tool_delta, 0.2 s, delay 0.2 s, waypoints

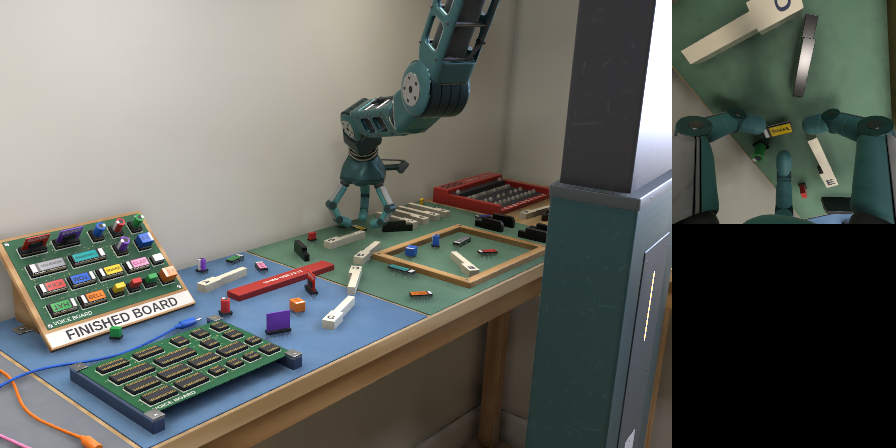R 62 454 1533, 0 100 0, -13 0 -99, 46, tips 0 -31 137, 27 15 137, -27 16 136. Base. Camera 469, 1 28 96, 100 -2 0

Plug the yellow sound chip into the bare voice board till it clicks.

R502501502500501525501t500500500i500500500m500500500 B500500500
